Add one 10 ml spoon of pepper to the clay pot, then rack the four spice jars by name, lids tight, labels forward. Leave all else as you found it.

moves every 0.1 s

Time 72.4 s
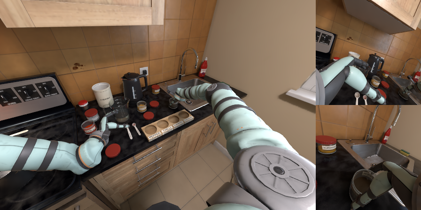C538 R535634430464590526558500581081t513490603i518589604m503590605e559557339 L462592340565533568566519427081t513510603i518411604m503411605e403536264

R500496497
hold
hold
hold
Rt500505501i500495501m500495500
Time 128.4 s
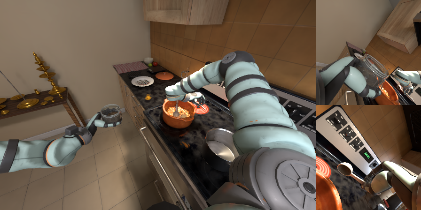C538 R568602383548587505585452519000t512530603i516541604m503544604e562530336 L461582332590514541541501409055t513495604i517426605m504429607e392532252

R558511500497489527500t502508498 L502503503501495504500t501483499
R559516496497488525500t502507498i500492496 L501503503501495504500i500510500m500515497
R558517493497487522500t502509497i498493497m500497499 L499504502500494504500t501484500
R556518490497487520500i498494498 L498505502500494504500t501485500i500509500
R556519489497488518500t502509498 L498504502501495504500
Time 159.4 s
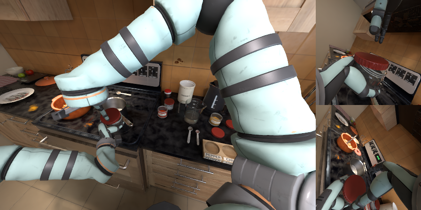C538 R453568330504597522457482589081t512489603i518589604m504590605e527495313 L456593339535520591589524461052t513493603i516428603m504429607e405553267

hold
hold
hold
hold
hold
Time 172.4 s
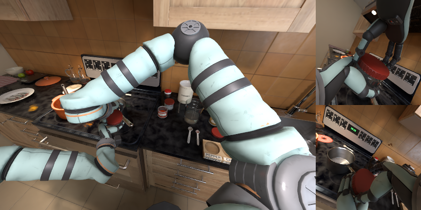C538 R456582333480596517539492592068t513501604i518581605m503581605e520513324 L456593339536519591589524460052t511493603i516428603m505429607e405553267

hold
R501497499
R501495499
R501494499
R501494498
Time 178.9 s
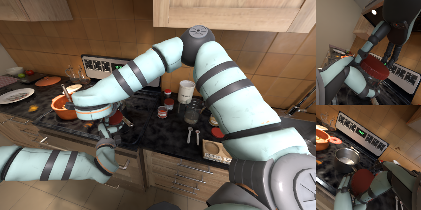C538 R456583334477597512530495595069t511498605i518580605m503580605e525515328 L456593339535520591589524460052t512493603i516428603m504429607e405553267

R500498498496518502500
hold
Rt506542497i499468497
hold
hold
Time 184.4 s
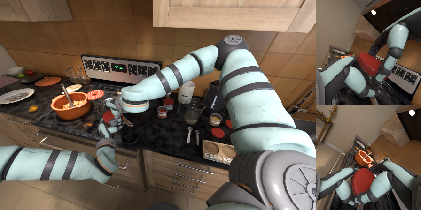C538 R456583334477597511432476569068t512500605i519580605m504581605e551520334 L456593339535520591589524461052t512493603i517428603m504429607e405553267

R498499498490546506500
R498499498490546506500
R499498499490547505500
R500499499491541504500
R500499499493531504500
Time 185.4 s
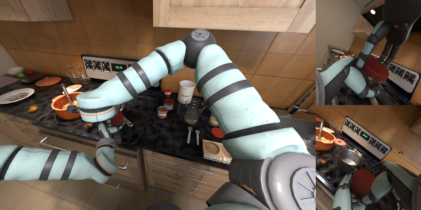C538 R456583334477597512516491598067t506500604i521579605m505581605e527517329 L456593339537521591588524459052t510493603i517428604m504429607e405552267

Rt518545491i495468496
hold
R500498499499505501500
R500498499497511502500
R501498499496517502500t516546490m498483498
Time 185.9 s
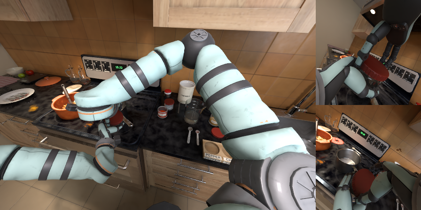C538 R456583334477597512524494597068t509500604i519579605m504581605e526517329 L456593339537521590588524458052t510493603i517428604m504429607e405552267

R500498499496520502500 L500499499501496500500
R500498499496518502500
R500498498497512501500
Rt518546490
hold
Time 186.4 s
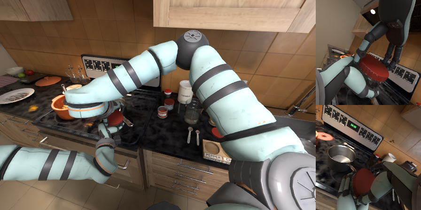C538 R456583334478597512541498591067t508500604i520579605m504581605e523517328 L456593339537521591588524459052t509493603i518428604m505429607e405552267

Rt520546490i496467496 L501498499
R501498499
Rt521546489
R501498500
hold
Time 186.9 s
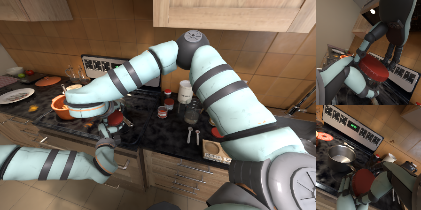C538 R456583334478597512540498591067t509500604i520579605m503581605e523517328 L456593339537521590588524458052t509493603i518428604m505429607e405551267

R501498500
hold
hold
L500499499501497500500t506459490i500525498m499522494
Lt505474498i500514502m499512497
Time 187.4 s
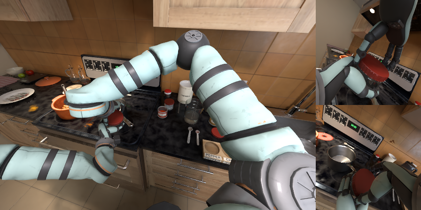C538 R456583334478597512540498591068t510500604i520579605m503581605e523517328 L456593339538522590587524457052t509493603i518428604m505429607e405551267

Lt504502503i500494503m499493499
Lt504515500i499488501m499482498
Lt505515499i499487499m499480498
Rt508545490i498466497m501485499 Lt503511498i500492498m499485498
Rt499544492i500467497m502487500 Lt502507498i500496499m499495499
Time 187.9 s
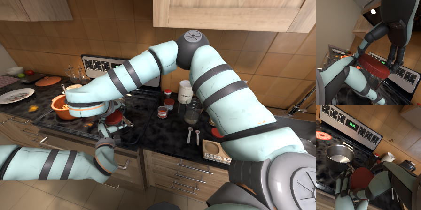C538 R457583334478597512543499590065t529501604i513580604m499578605e523517328 L456593339536521591588524459081t513513602i518408603m503409605e405552267

R499497499500501501500t496543492m503488499 Lm500501500
R500496501t494543492m504488499 Lt501500499i500502500m500502500
R504492505t493543492m505487499 Lt500499500i500504501
R509487511t493544492 Lt499498500i500505501
R515482517500502500500t493544492i503467497 Lt499497501
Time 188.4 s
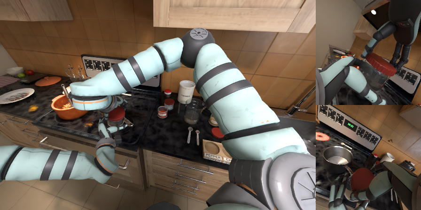C538 R459580338478597512544499590066t523501604i514580604m500579605e526516329 L456593339535521591589524460081t514513602i518412605m503411605e406553267

R524481520499506500500t493544492
R536489514498516498500 Lt499498501
R546500506496527496500t495545492m504485499
R551511497493534496500
R552517491492538497500
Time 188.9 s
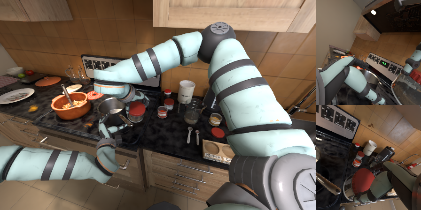C538 R482580343487598511578503562068t514500605i517580605m503580605e538513330 L456593339535520591589524461081t513511603i517414605m503411605e405553268

R553519490492540497500
R554520490491540498500
R556520490491540499500
R557519491493540500500e547527507
R556518491494540501500e553528502
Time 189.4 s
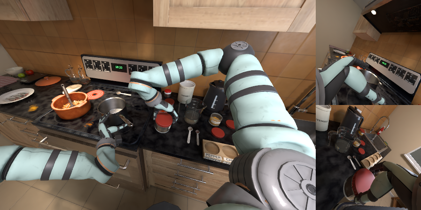C538 R512591338493600504599508490068t513500604i517580605m503581606e558524334 L456593339535521591589524461081t513511603i517414605m503411605e405553267

R556517492495540501500e556526495
R556516493496540500500e557520487
R556517493496540499500
R555516494497540499500
R555514495497540498500 L499498498
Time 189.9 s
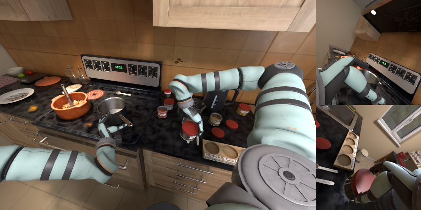C538 R543601336494600502564505423068t513500604i517580605m503581606e589534326 L456593339535521591589524461081t513511603i517414605m503411605e405553267

R555514496497540498500
R556514497497540498500
R556513497497539498500
R552512497497536498500
R540510498498529499500
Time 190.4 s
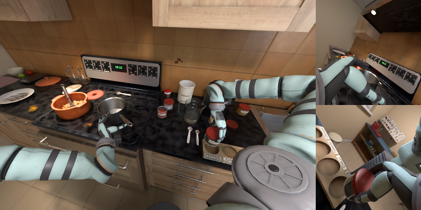C538 R573609335497600499496498400068t513500604i517580605m503581606e607533307 L456593339535521591589524461081t513511603i517414605m503411605e404553267

R527506498499520500500
R513501498500510500500
hold
R499498499500499499500
hold
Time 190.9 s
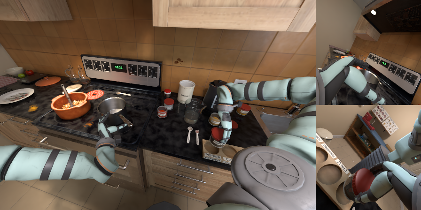C538 R578611335497600498483498402068t513500604i517580605m503581606e610532304 L456593339535521591589524461081t513511603i517414605m503411605e405553267

hold
hold
R499498498
R498498497
hold
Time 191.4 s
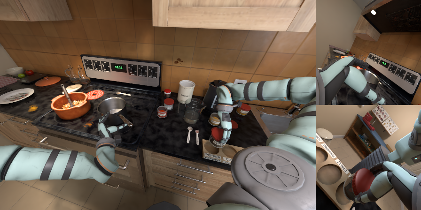C538 R578611335497600498483498401068t513500604i517580605m503581606e609532304 L456593339535521591589524461081t513511603i517413605m503411605e404553267

hold
hold
hold
hold
Rt501545492m502484498
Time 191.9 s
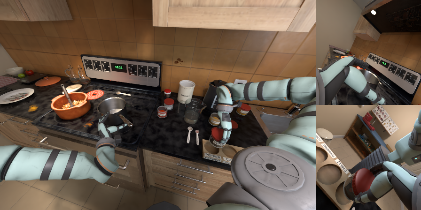C538 R578611335497600498483498401068t513500604i517580605m503581606e609532304 L456593339535521591589524461081t513511603i518413605m503411605e405553267

hold
hold
hold
hold
hold
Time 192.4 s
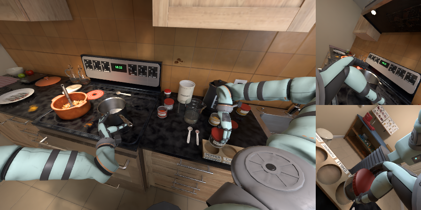C538 R578611335497600498483498401068t510500604i518580605m503581605e609532304 L456593339535521591589524461081t513511603i518413605m503411605e405553267

Rt505545492m502483498
hold
hold
hold
hold
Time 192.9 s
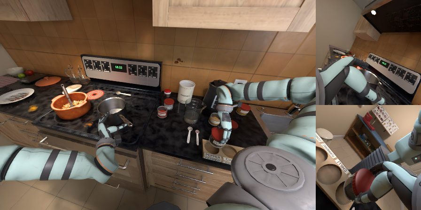C538 R578611335497600498483498401068t512500604i518580605m503581605e609532304 L456593339535521591589524461081t513511603i518412605m503411605e405553267

hold
hold
hold
hold
hold
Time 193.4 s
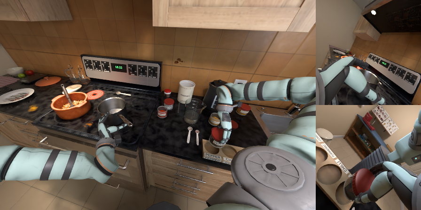C538 R578611335497600498483498401068t512500604i518580605m503581605e609532304 L456593339535521591589524461081t513511603i518412605m503411605e405553267

hold
hold
hold
Rt505545492m501483498
hold
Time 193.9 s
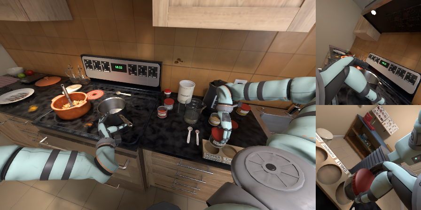C538 R578611335497600498483498401068t513500604i518580605m503581605e609532304 L456593339535521591589524461081t513511603i518412605m503411605e405553267

hold
hold
hold
hold
hold
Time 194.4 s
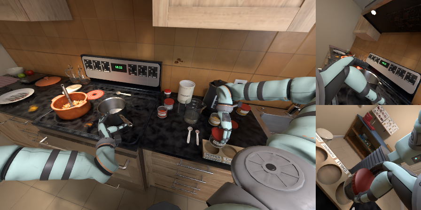C538 R578611335497600498483498401068t514500605i517580605m503580605e609532304 L456593339535521591589524461081t513511603i518412605m503411605e405553267

hold
hold
hold
hold
Rt502545491m502484498
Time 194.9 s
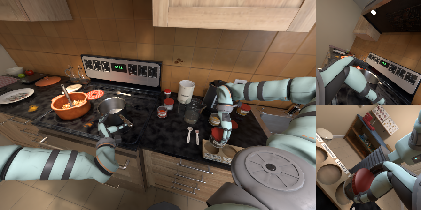C538 R578611335497600498483498401068t514500605i517580605m503580605e609532304 L456593339535521591589524461081t513511603i518412605m503411605e405553267

hold
R499499499
R499505499501502501500
R499512499501503502500
R499517499501503502500
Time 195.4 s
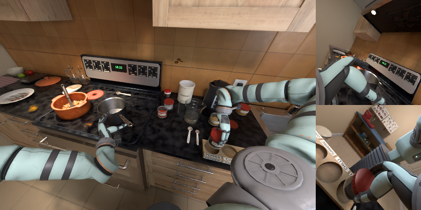C538 R578615335495600499480498402068t514500604i517580605m503581605e609533305 L456593339535521591589524461081t513511603i518412605m503411605e405553267

R499520499501503502500
R499521499
R500520499t501545491
R500516498
R500512498
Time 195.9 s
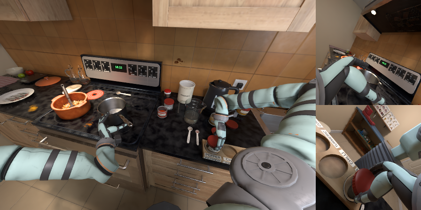C538 R578627335493600500478498402068t512500604i518580605m503581605e607537309 L456593339535521591589524461081t513511603i518412605m503411605e405553267

R499508498
R499505499
R499503499
R500502499
R500501498
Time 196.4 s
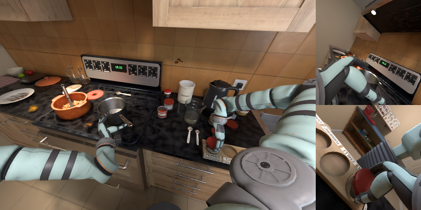C538 R578630335493600500478498402068t512500604i517580605m503581605e607538311 L456593339535520591589524461081t513511603i518412605m503411605e405553268

hold
R500501499
hold
hold
hold
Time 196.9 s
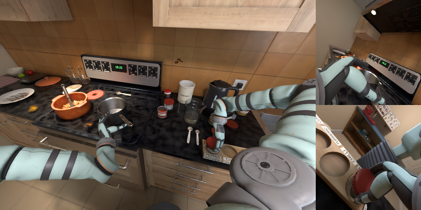C538 R578630335493600500478498402068t511500604i517580605m503581605e607538311 L456593340535520591589524461081t513511603i518412605m503411605e405553268

hold
hold
Rt505545492
hold
hold
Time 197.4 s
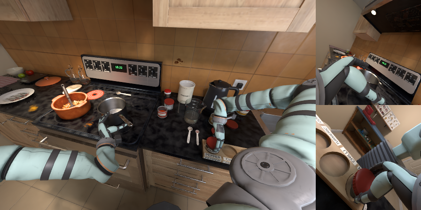C538 R578630335493600500478498402068t512500604i517580605m503581605e607538311 L456593340535520591589524461081t513511603i518412605m503411605e405553268

hold
hold
hold
hold
hold
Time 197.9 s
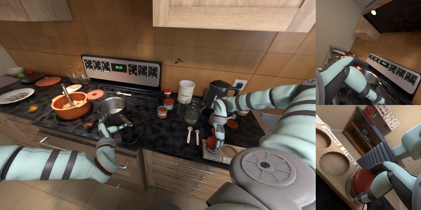C538 R578630335493600500478498402068t512500604i517580605m503581605e607538311 L456593340535520591589524461081t513511603i518412605m503411605e405553268

hold
hold
hold
hold
hold
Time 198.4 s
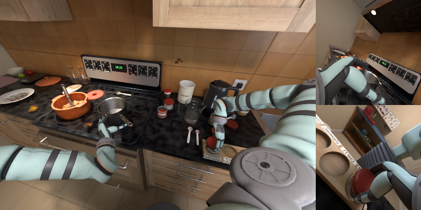C538 R578630335493600500478498402068t512500604i517580605m503581605e607538311 L456593340535520591589524461081t513511603i518412605m503411605e405553268

hold
hold
hold
hold
hold
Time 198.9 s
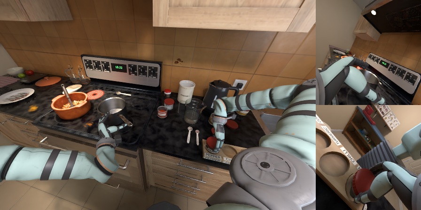C538 R578630335493600500478498402068t512500604i517580605m503581605e607538311 L456593340535520591589524461081t513511603i518412605m503411605e405553268

hold
hold
hold
hold
hold
